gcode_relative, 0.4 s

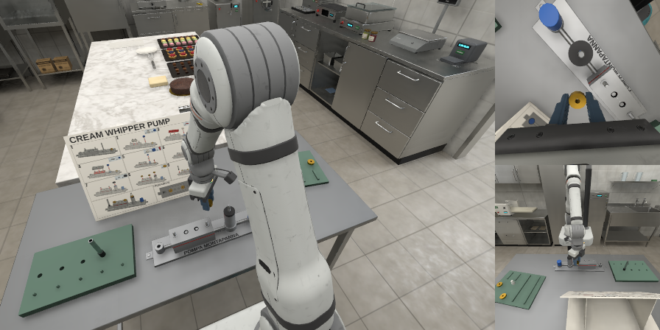R 490 60 105, 0 0 -100, -81 59 0, 28. Base. Camera 1 120 715, 68 -27 -68, -37 -93 0

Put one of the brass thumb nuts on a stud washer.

G91 G1 X-35.6 Y82.3 Z9.2 A-0.5 B-0.3 C-5.4 S18.5
